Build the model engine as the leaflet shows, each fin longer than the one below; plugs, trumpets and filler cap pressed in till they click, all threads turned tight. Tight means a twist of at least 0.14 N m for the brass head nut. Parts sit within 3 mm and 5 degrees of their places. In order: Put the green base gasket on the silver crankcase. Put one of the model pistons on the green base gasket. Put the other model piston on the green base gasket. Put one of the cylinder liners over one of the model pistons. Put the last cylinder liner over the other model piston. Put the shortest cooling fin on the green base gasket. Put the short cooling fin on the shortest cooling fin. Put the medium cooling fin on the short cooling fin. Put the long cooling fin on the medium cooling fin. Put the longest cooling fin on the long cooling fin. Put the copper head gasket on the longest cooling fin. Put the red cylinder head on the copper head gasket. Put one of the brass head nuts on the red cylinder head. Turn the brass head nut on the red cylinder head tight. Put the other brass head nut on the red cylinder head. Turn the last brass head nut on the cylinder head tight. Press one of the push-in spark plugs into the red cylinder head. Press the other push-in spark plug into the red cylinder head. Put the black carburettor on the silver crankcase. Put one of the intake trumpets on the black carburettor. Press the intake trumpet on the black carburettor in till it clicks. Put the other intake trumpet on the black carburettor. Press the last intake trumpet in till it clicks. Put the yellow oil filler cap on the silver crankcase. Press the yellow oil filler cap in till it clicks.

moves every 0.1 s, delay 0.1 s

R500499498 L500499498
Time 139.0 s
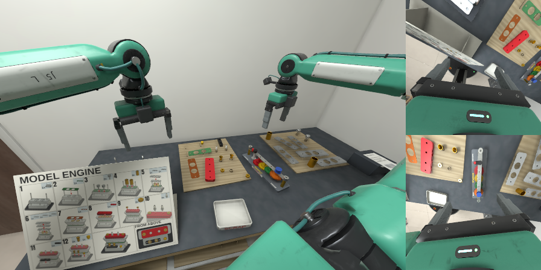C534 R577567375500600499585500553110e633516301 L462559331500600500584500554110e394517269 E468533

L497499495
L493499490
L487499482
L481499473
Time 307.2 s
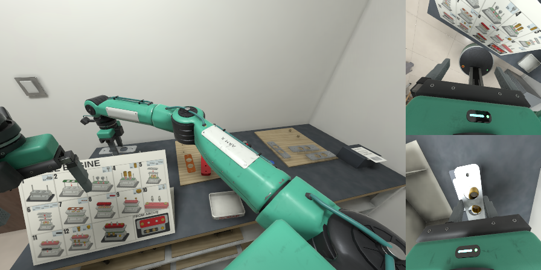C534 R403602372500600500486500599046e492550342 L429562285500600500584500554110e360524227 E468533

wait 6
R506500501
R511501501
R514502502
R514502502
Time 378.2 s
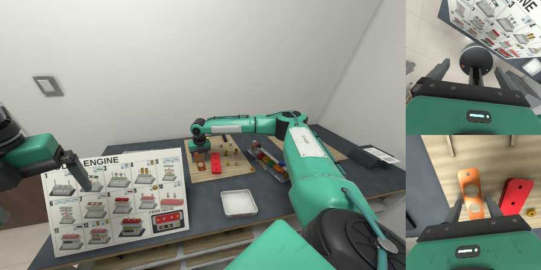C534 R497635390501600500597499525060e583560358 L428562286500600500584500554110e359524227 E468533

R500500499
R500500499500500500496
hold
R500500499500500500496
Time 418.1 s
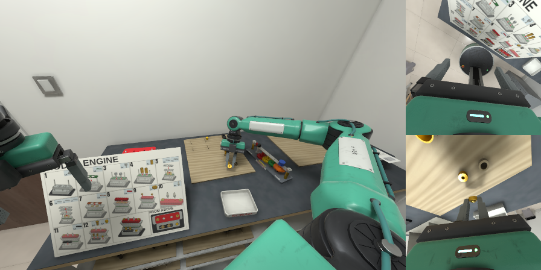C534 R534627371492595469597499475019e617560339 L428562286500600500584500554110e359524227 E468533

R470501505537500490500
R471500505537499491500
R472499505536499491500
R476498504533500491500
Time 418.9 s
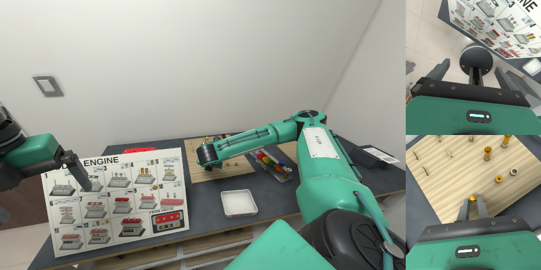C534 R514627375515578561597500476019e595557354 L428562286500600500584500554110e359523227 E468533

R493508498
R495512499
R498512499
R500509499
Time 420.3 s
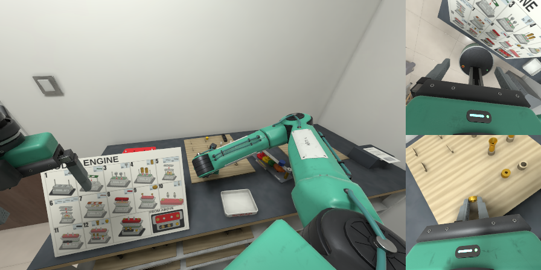C534 R511633376516574565597500476025e589562357 L428562286500600500584500554110e359524227 E468533

hold
R500498499
R500495499
R500492500498500500500
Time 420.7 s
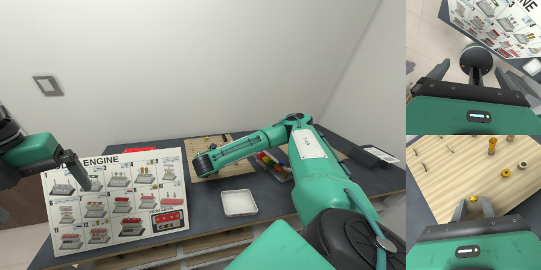C534 R511633375516574565597500476037e589562357 L428561286500600500584500554110e359523227 E468533

R500494500492500502500e506492498 Le500501501
R500497499486500504500
R501499499478500505500
R501499499470500507500
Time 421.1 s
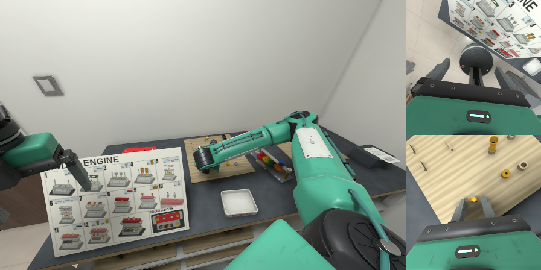C534 R511632376514582556597500476037e592559355 L428562286500600500584500554110e359523227 E468533

R500498500465500509500
R500497501461500511500
R500498501459500511500
R500498500459500511500
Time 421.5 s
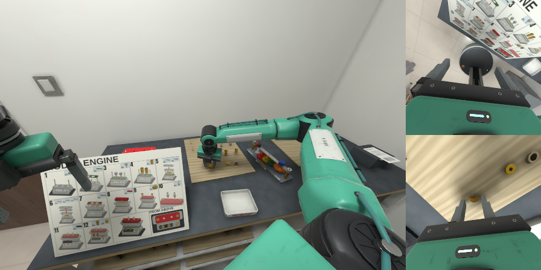C534 R511631376503600507597499476037e600559352 L428561286500600500584500554110e359523227 E468533

R499497500463500511500
R499498500467500509500
R500498499472500507500e480513509
R500498499478500506500
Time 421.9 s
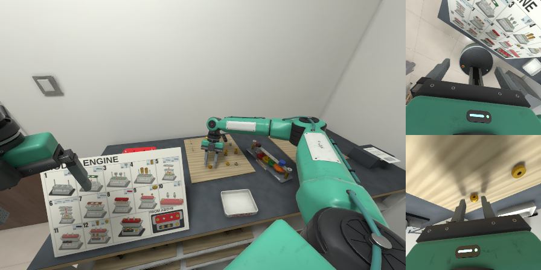C534 R511631377488587452597500476037e596564354 L428562286500600500584500554110e359523227 E468533

R500498499485500504500
R500499498491500502500
R500499498496500501500 L500499498
hold
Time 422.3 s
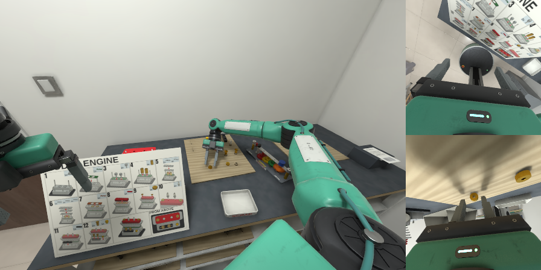C534 R511631377483571432597500476037e591569355 L428562285500600500584500554110e359524226 E468533

R500499499
hold
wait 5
R501502499
R503505499500499500500
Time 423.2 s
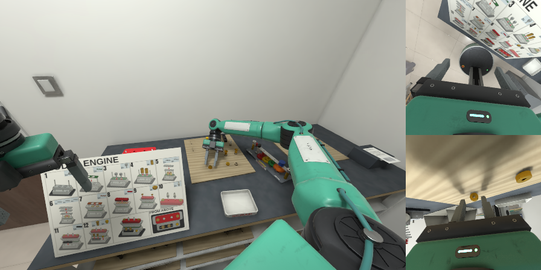C534 R511631377483571431597500476037e590569356 L428562285500600500584500554110e359524227 E468533

R502506499
R501505499
hold
R500500499
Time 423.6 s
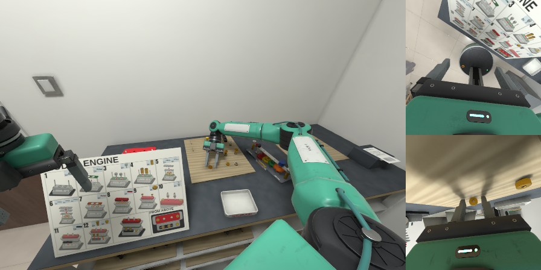C534 R512634377483570431597500476037e590570356 L428562285500600500584500554110e359524227 E468533

R500499499500500500463
hold
hold
hold
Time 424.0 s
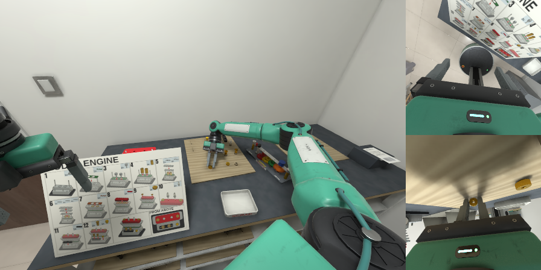C534 R512634377483570431597500476020e590570356 L428562285500600500584500554110e359524227 E468533

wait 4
R499494498
R500489498501500499500
R500490499505500499500
R499493499510500498500
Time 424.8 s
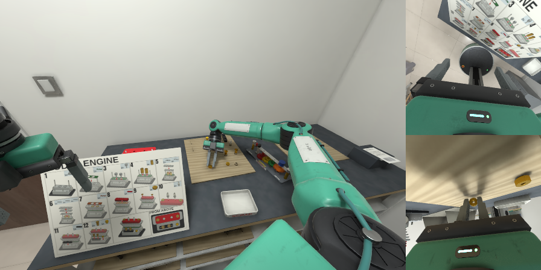C534 R512632377484571431597499476020e591569355 L428562285500600500584500554110e359524226 E468533

R500497498519500495500e510484497
R500498499527500493500
R500498499534501491500
R501499499539501490500
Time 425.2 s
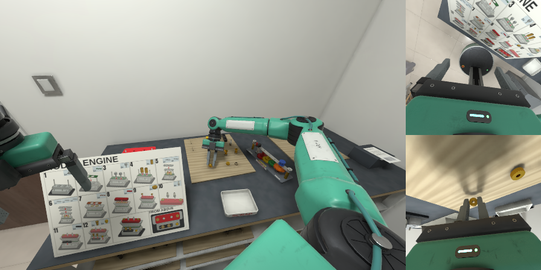C534 R512630377489588453597500476020e596562353 L428561285500600500584500554110e359523226 E468533

R501499500541500489500
R500499501541500489500
R500499501540500489500
R500499501538500490500
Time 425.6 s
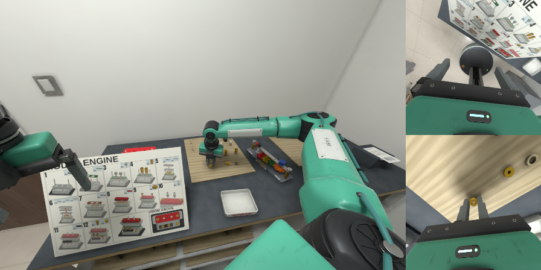C534 R512630377504599512597499476020e600558351 L428561286500600500584500554110e359523227 E468533

R500498501533500492500e480501510
R500498500527500493500
R500499500520500495500
R500501499514500497500
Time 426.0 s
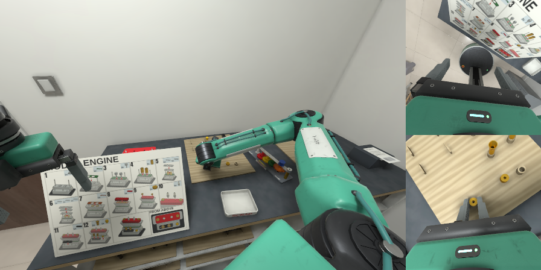C534 R512630378515579559597499475020e593558355 L428562286500600500584500554110e359523227 E468533

R501504499507500498500
R501506499
R500506499
R500504499
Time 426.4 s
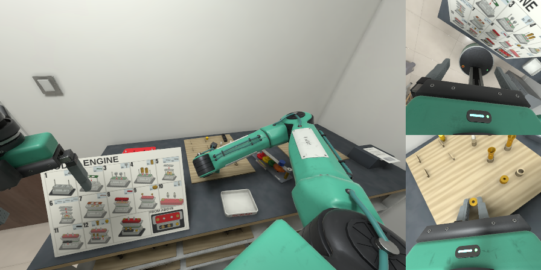C534 R512632378518571568597500475020e589561357 L428562286500600500584500554110e359523227 E468533

R500502499
hold
hold
R500500499
R500499499500500500517
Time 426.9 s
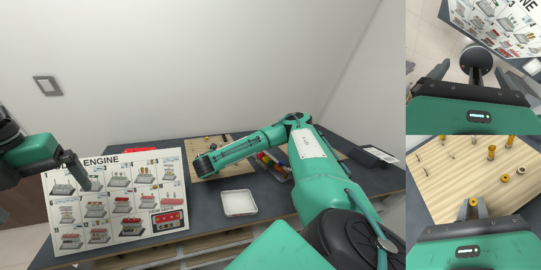C534 R512633378518571569597500476020e588561357 L428562286500600500584500554110e359523227 E468533

hold
hold
hold
hold
R500494499e499495500 Le500501501
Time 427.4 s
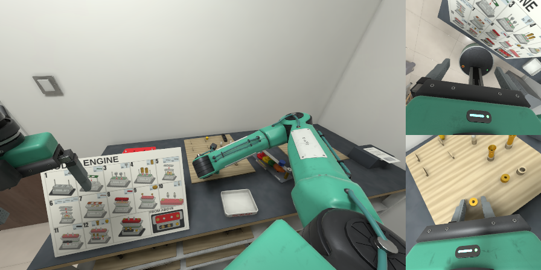C534 R512633378518570569597500475037e588561357 L428562286500600500584500554110e359523227 E468533

R500490499499500500500e501492500
R500491499495500502500
R500493499489500503500
R501493499481500504500
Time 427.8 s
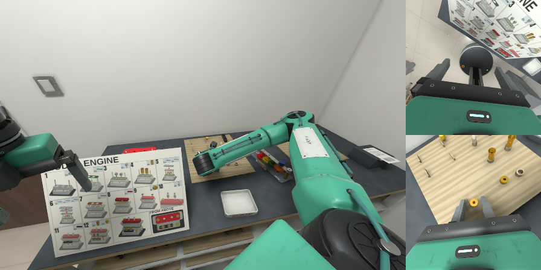C534 R512631378517573566597500476037e590559356 L428562286500600500584500554110e359524227 E468533

R500491499476497506500
R498492500479485505500
R497495499484472502500
R498497499488465500500
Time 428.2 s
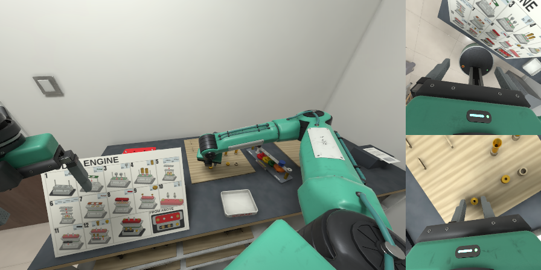C534 R512628378507591542599499485037e599557352 L428562286500600500584500554110e359524227 E468533

R498498499489462499500e514496491
R498498498490462497500
R499498498491461496500
R500498498491461495500
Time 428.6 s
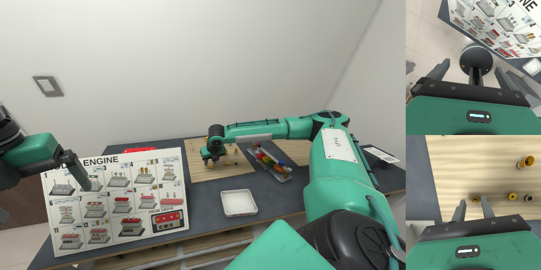C534 R511627378491597523592499540037e606555348 L428561286500600500584500554110e359523227 E468533

R501499498492463493500
R501499498494465493500e488495507
R501498498496469493500
R502498499498475494500
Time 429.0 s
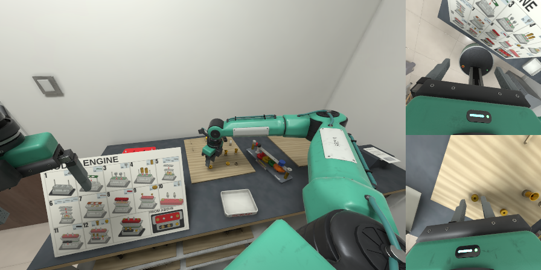C534 R511627377492600505556500583037e604555349 L428562286500600500584500554110e359523227 E468533

R502498499498480495500
R501498499499487496500
R500499499500492497500
hold
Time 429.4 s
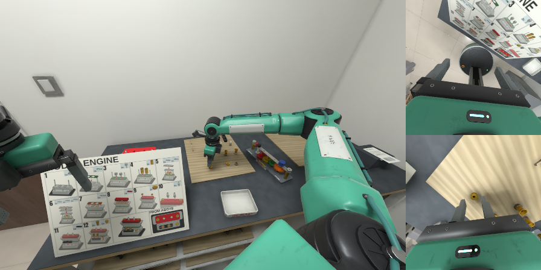C534 R512627377499600500528500596037e601554351 L428562286500600500584500554110e359524227 E468533

R500499499500499500500
hold
hold
hold
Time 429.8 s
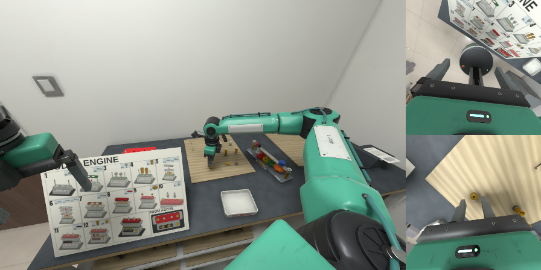C534 R512627377500600500524500597037e601554351 L428562286500600500584500554110e359524227 E468533

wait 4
R501505499500500499500
R501512500
R500514500
R500512499
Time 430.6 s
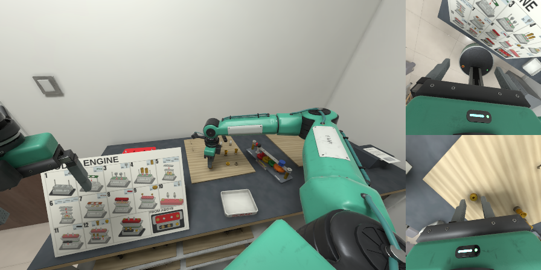C534 R512629377501600500524500597037e600555351 L428562286500600500584500554110e359524227 E468533

R500510499
R500508499
R500505499
hold
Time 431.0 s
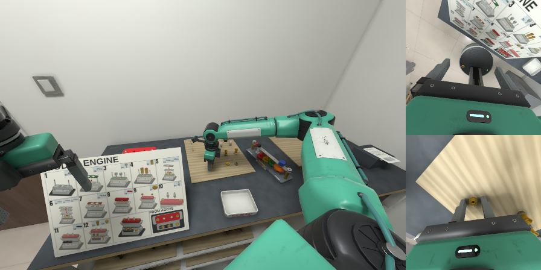C534 R512634377501600500524500597037e599557352 L428562286500600500584500554110e359524227 E468533

hold
R500498499500500500463
hold
hold
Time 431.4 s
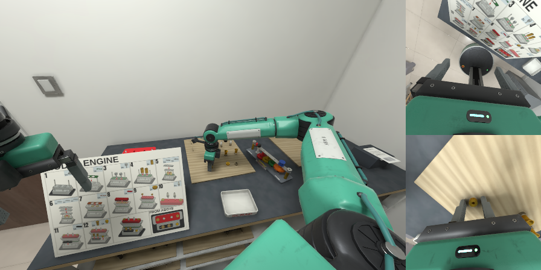C534 R512635377501600500524500597033e599557352 L428562286500600500584500554110e359524227 E468533

hold
hold
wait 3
R500493499e497494501
R500486498e499492500
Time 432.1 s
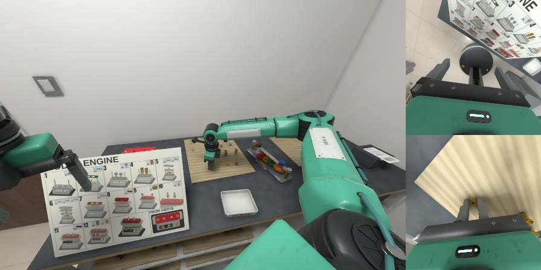C534 R512635377501600500524500597020e599557352 L428562286500600500584500554110e359523227 E468533

R500477498
R500468499
R499457499500499499500
R495448499500497499500
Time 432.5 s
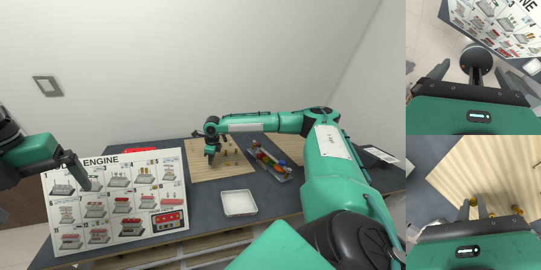C534 R512623378501600500524500597020e600553351 L428562286500600500584500554110e359523227 E468533

R485446499500491500500e487480504
R475451499500484500500e478479508
R468466499501478500500e471484511
R465482500500473500500
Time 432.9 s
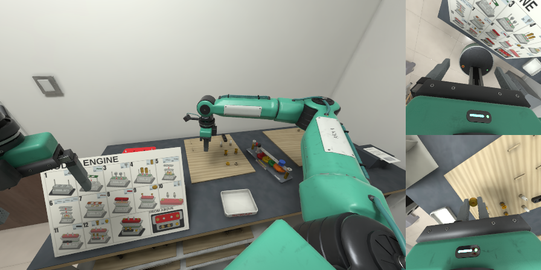C534 R506603378501600500510500599020e596545352 L428561286500600500584500554110e359523227 E468533

R468492501500466500500
R473496500501460501500
R474496499501459501500e476497507
R472496499500458501500e473496507
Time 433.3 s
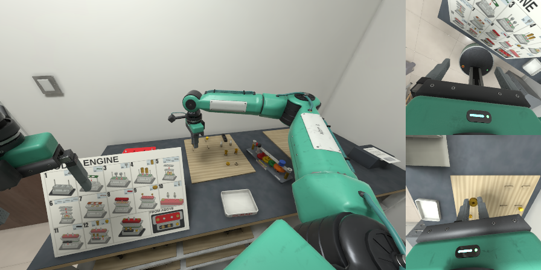C534 R491598378501600501453500588020e584543357 L428562285500600500584500554110e359523227 E468533

R470497500500458500500
R468498500501458500500
R466499500501459501500
R464499500500459501500e465501505
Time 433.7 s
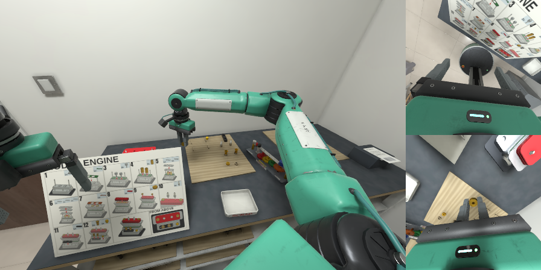C534 R477597378500600501409500542020e571542360 L428561285500600500584500554110e359523227 E468533

R464499500500458501500e463501504
R464498499501458501500e464501502
R463499499501458501500e462503501
R464499500501458501500e462504500
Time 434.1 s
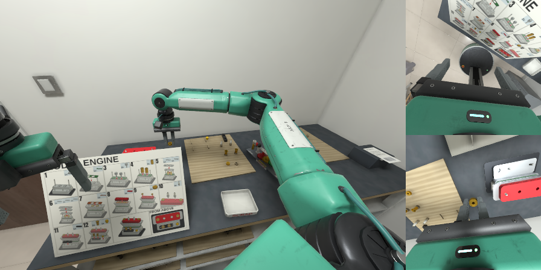C534 R461597379500600500402500480020e555542362 L428561285500600500584500554110e359523227 E468533

R467499500500459500500e463506499
R472499500500461500500e469504497
R481499500501465501500
R488499500501471501500
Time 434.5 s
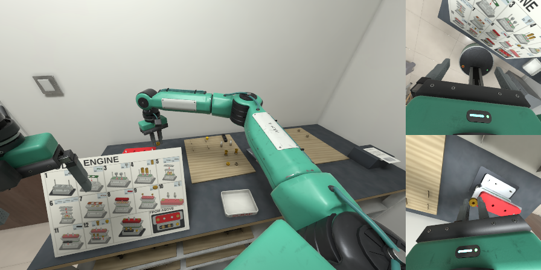C534 R447597379500600499432500427020e540544361 L429562285500600500584500554110e360523227 E468533

R486501500500482500500
R482504499500493500500
R486507499
R495508499
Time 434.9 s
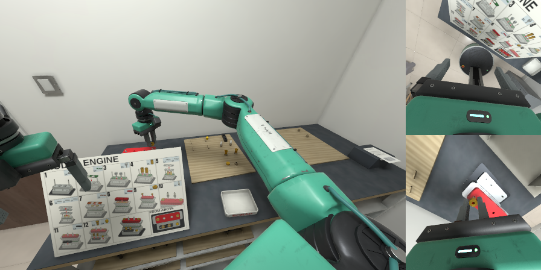C534 R440599379500600499450500413020e533546360 L429561285500600500584500554110e360523227 E468533

R501505500
hold
R501499499
hold
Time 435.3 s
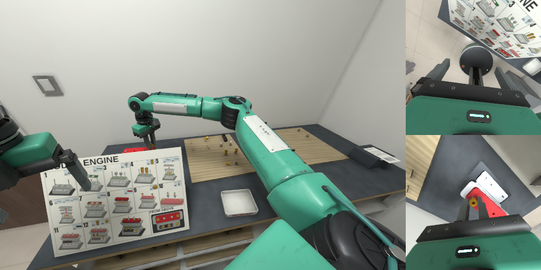C534 R439601379500600500450500414020e531547360 L429561285500600500584500554110e359523227 E468533

hold
hold
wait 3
R501502500
R502505500501500500500
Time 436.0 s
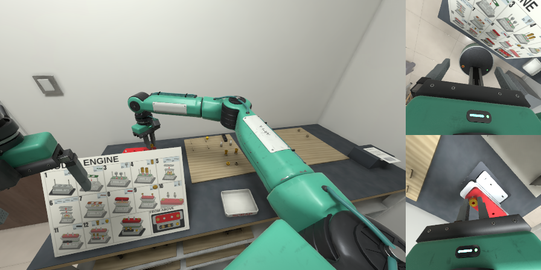C534 R439601379500600500450500414020e531547360 L429561285500600500584500554110e360523227 E468533

R502506500
R501505499
R501504499
R501503499
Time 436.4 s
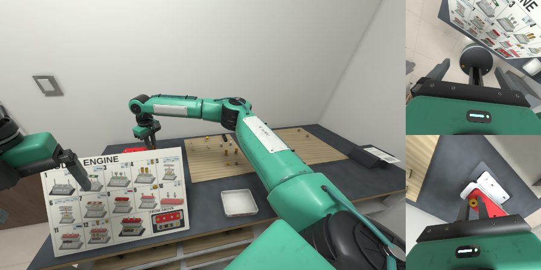C534 R439603379500600500450501414020e532549360 L429561285500600500584500554110e360523227 E468533

hold
hold
R501501500500515500500e497497499
R501501500500532500500
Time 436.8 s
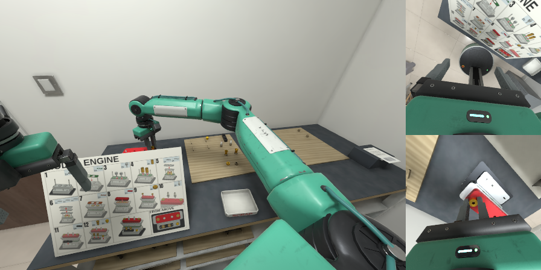C534 R439604379500600500450501414020e532549360 L429561285500600500584500554110e360523227 E468533

R501501500500542500500
R501501500500548500500e498497499
R501501500500551500500
R501501500500552500500
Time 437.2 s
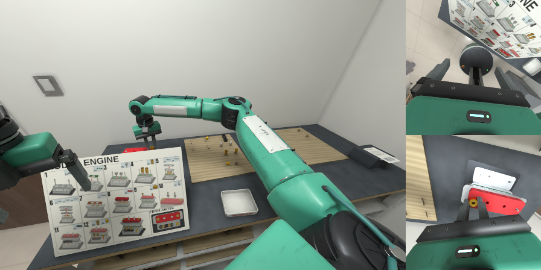C534 R439604379500600501410500456020e531547360 L428561285500600500584500554110e359523227 E468533

R502501500500552500500e497500500
R502501500500552500500
R502501500500552500500e496496499
R502501500500552500500
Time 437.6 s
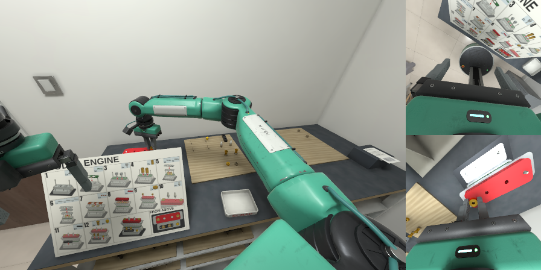C534 R439605379500600501406500533020e532546360 L429562285500600500584500554110e360524227 E468533

R502501500500551500500
R502501500500552500500e496497499
R502501499500552500500
R502501499500552499500
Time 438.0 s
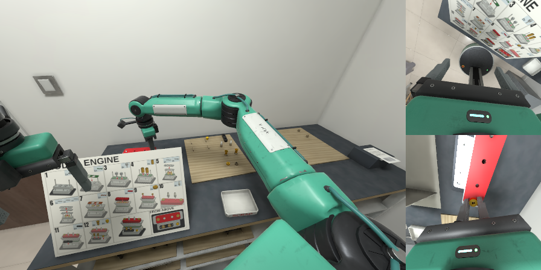C534 R439604379501600501457499590020e531544360 L429562285500600500584500554110e360523227 E468533

R502501499500551499500e495496498
R502501499500551500500
R502501499500552500500
R502500499500552500500e496497499
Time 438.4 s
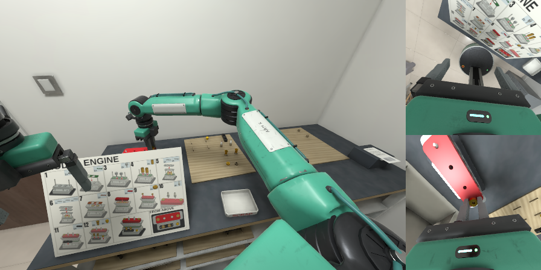C534 R439604379501600501533499594020e531542359 L429561285500600500584500554110e360523227 E468533

R502500499500551500500
R502500499500551500500e496494498
R502500499500552500500
R501500499500552500500
